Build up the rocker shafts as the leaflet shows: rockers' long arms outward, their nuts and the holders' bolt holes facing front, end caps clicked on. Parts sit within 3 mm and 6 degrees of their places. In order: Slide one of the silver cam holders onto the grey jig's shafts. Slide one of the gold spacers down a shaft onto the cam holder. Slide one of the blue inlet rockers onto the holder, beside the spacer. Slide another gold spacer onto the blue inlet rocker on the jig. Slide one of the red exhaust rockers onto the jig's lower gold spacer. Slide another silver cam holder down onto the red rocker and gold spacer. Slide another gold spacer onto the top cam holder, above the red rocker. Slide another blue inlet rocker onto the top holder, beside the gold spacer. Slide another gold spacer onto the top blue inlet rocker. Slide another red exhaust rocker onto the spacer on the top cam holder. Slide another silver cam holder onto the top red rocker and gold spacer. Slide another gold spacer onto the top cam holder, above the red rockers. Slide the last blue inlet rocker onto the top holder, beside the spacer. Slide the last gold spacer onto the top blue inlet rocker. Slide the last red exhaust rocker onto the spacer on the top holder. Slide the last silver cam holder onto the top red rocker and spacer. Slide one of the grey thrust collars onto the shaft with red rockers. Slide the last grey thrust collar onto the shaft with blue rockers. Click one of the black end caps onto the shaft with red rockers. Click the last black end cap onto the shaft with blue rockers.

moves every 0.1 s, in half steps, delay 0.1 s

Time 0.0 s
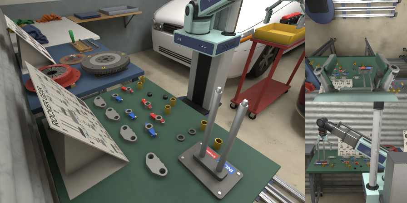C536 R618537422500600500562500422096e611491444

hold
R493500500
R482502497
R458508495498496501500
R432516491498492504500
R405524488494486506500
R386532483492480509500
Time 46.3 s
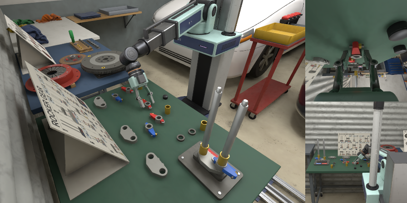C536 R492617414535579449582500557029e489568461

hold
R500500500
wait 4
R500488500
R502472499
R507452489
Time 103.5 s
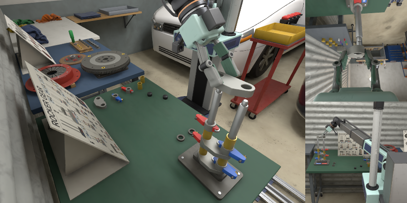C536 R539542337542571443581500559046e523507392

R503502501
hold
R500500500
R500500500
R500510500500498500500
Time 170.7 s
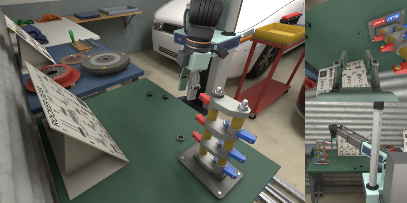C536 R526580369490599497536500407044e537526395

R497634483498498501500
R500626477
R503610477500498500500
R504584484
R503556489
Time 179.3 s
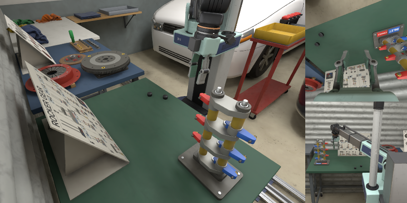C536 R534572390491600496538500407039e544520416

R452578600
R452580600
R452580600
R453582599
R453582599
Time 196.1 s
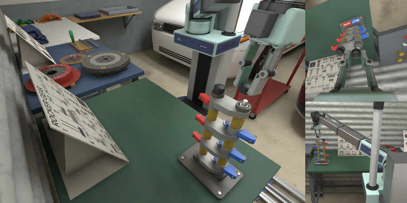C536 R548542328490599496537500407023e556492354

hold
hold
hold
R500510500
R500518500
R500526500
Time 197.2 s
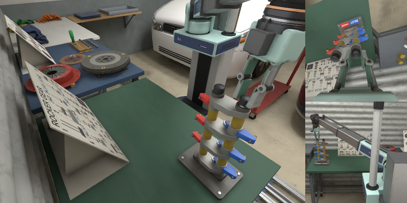C536 R548548327490599496538500407023e556497354

hold
hold
R500512500
R500506500
R500500500
R500494500
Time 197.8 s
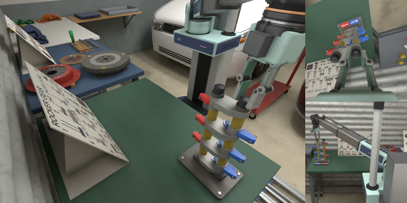C536 R548549327490599496538500407023e556498354

hold
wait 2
R500496500500500500511
R500498500
hold
hold
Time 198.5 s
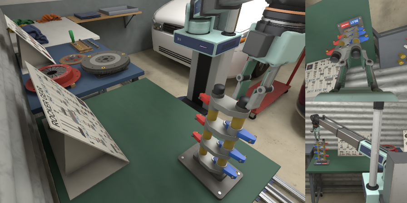C536 R548548327490599496538500407035e556497354

hold
hold
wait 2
R500492500
R503480501
R504460502
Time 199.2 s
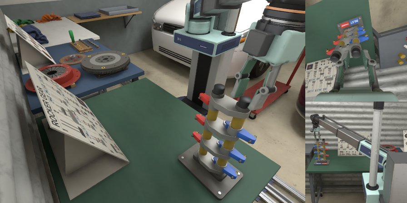C536 R548547327490599496538500407035e556496354

R505444504500500500540
R506440515500500500540
R507446528500500500540
R510454557500500500540
R510456582500500500540
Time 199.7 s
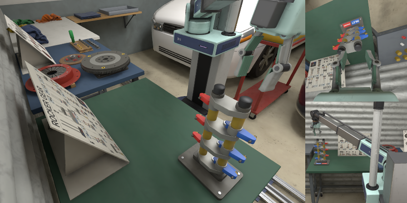C536 R550536332490599496538500407074e558486358

R510464593500500500522
R508472590
R507484568
R505492548
R503496526
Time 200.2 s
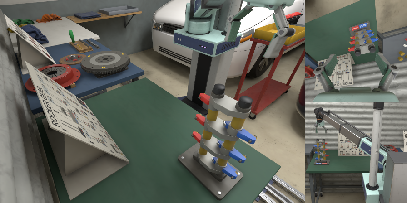C536 R552530349490599496538500407096e559482375

hold
hold
hold
hold
hold
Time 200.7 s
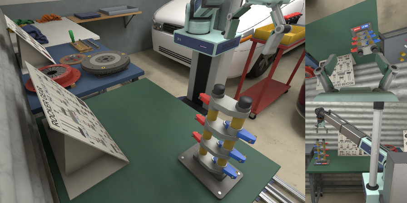C536 R552530350490599496538500407096e559481376

hold
hold
hold
hold
hold
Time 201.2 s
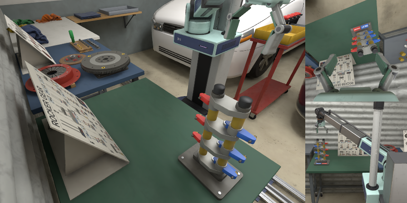C536 R552530350490599496538500407096e559482376

done
